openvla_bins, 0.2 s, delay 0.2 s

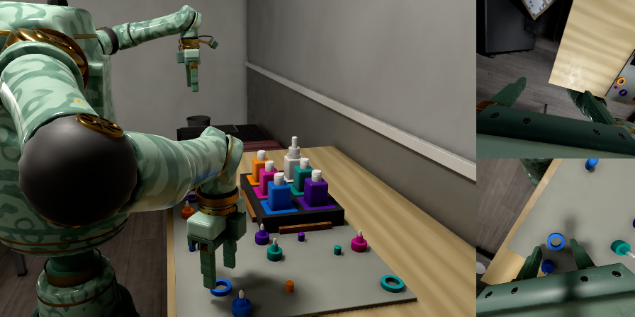R -31 193 668, 2 94 33, 48 -30 83, 55. L -155 -248 1319, 3 94 33, 24 31 -92, 110. Base. Camera 449, -2 -94 -33

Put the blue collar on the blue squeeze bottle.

128 131 129 128 128 128 127 128 128 128 128 128 128 255 128 128 128
